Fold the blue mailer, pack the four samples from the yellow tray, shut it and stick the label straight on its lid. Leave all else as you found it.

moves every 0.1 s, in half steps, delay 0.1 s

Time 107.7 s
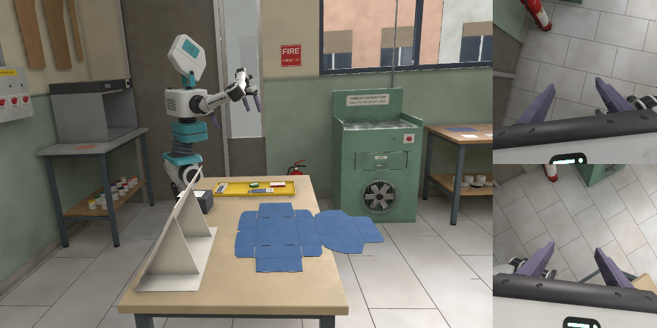C516 R511575832526593527572500430090e483537744 L440621953536593510527500404090e346549974

R500500500 L498498500 B545498449
B541499455
B536499461
B530499467
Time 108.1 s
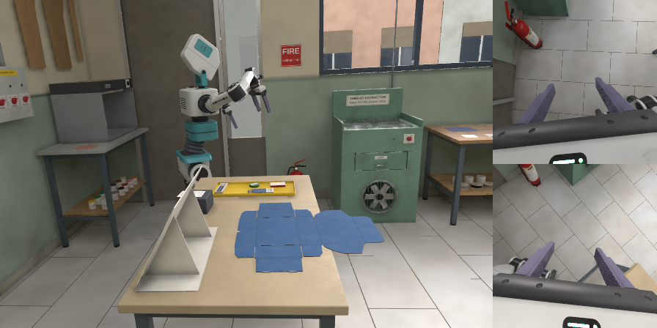C516 R525575823530593523561500421090e485537739 L471620953537593505513500401090e386549988

B524499472
B519499478
L498500502 B513500485
R500500502 L498500502 B507500492
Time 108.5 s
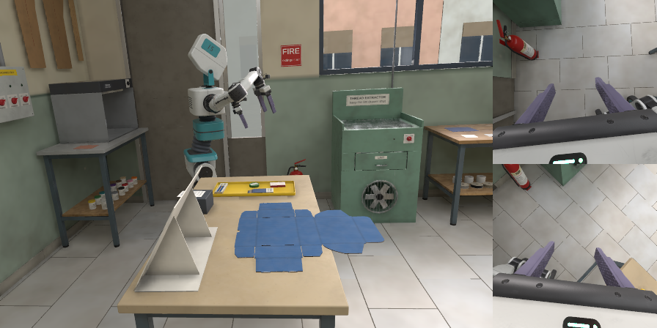C516 R534575816532593520552500415090e486537736 L494620950537593501502500400090e408549993

B504500497
B506500498
B512500496
B521500493
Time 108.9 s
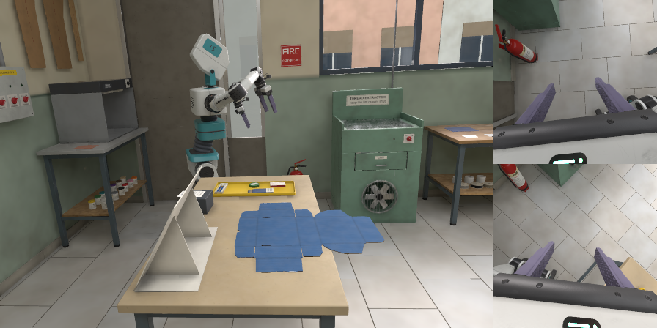C516 R535575815532593519551500414090e487537736 L498620950538593500501500400090e413549994

B529500489
B535500486
B541500484
B547499483
